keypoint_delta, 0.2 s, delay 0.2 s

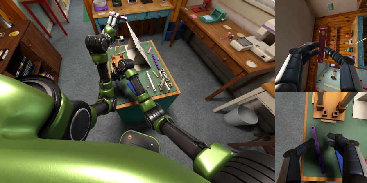R -154 629 476, -11 91 41, 91 -8 41, 34, tips 0 -26 145, 12 25 147, -12 25 146. L -113 269 629, 35 -33 88, -7 92 38, 12, tips 0 15 145, 12 -13 146, -12 -13 146. Base. Camera 735, 0 87 49, 100 0 0

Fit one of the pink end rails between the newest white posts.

R495508499523518401524525418t500500500i500500500m500500500 L500500500501489495500511504t500492497i500505498m500506498 B500500500
